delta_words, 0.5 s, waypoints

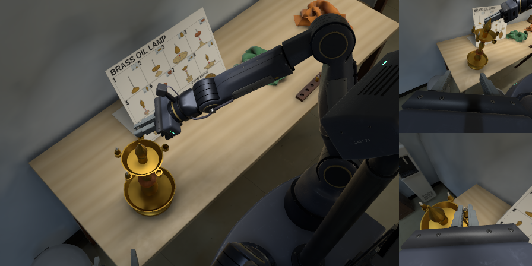R -162 918 615, -83 55 -9, -11 0 99, 11. L -184 911 264, -17 58 80, 98 0 21, 69. Base. Camera 1199, 0 84 55, 100 0 0

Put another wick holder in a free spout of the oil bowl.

R right 2 away 1 close 10 L right 0 tipaway 0 B500500500
